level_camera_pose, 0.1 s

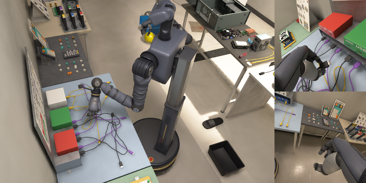R 129 1128 1696, -1 98 -20, -100 0 7, 16, tips 15 25 125, 15 69 126, 7 43 74, -10 40 66, -22 39 60. L -251 1276 945, -22 97 -2, -12 -1 99, 5, tips 15 -35 124, 15 -63 126, 7 -45 63, -10 -43 56, -22 -42 50. Base. Camera 1423, 4 74 67, 100 -5 0
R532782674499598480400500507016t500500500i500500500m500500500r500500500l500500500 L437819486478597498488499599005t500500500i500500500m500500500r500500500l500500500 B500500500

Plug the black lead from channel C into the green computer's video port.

R532782674499598480400500507015t500501500l500500499 L434820484477597494476500597000t503474489i505529488l501501500
